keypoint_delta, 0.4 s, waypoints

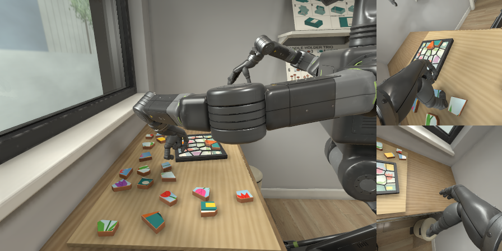R 264 140 1067, 1 100 0, -81 1 59, 96, tips 15 -12 123, 21 106 124, 4 106 125, -13 107 122, -28 104 102. L -47 322 651, -1 100 0, -55 0 -83, 31, tips 16 -15 108, 16 -79 109, 7 -44 74, -10 -40 66, -22 -40 59. Base. Camera 395, -1 31 95, 100 3 0

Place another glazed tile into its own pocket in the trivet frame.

R500500499500499500500499500 L485520359497500508505500490t500500500i500500500m500500500r500500500l501501501 B500500500
